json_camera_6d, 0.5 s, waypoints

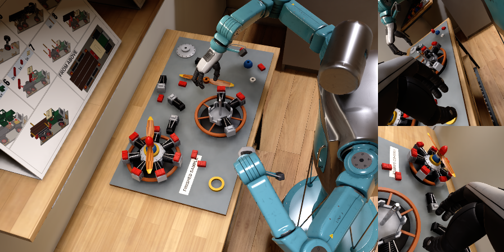R 72 -166 1661, 8 59 80, -86 45 -24, 44, tips 15 18 125, 21 76 126, 4 76 125. L 184 141 1386, 7 59 80, 4 80 -59, 28, tips 15 -25 125, 22 -68 126, 4 -68 126. Base. Camera 1427, -7 -59 -81
{"right": {"position": [0.072, -0.166, 1.661], "rotation": [0.507, 0.671, -0.541, -0.858, 0.451, -0.244], "gripper": 0.044, "thumb": [0.015, 0.018, 0.125], "index": [0.021, 0.076, 0.126], "middle": [0.004, 0.076, 0.125]}, "left": {"position": [0.184, 0.141, 1.386], "rotation": [0.996, -0.076, -0.037, 0.039, 0.804, -0.593], "gripper": 0.028, "thumb": [0.015, -0.025, 0.125], "index": [0.022, -0.068, 0.126], "middle": [0.004, -0.068, 0.126]}, "base": [0.000, 0.000, 0.000]}

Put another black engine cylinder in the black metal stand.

{"right": {"position": [-0.049, -0.116, 1.771], "rotation": [0.665, 0.574, -0.478, -0.743, 0.570, -0.349], "gripper": 0.044, "thumb": [0.015, 0.017, 0.125], "index": [0.021, 0.077, 0.126], "middle": [0.004, 0.077, 0.125]}, "left": {"position": [0.184, 0.141, 1.386], "rotation": [0.996, -0.076, -0.037, 0.039, 0.805, -0.593], "gripper": 0.029, "thumb": [0.015, -0.025, 0.124], "index": [0.022, -0.069, 0.126], "middle": [0.004, -0.068, 0.126]}, "base": [0.000, 0.000, 0.000]}
